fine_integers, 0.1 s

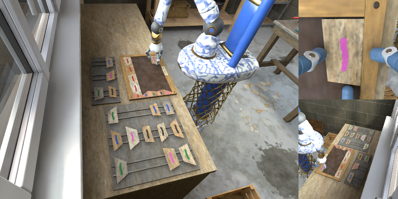R 326 -144 18, -10 -6 -99, -86 50 6, 68, tips 0 -41 147, 36 20 147, -38 21 146. Base. Camera 699 837 781, -23 -61 -76, -96 25 10
32589,-14424,1766,15116,-26169,28,6778,0,-4140,14657,3581,2045,14663,-3761,2090,14638,0,0,0

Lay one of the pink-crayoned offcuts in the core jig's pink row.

32690,-14904,1647,15117,-26143,41,6852,0,-4189,14657,3616,2049,14678,-3752,2322,14738,7,25,2
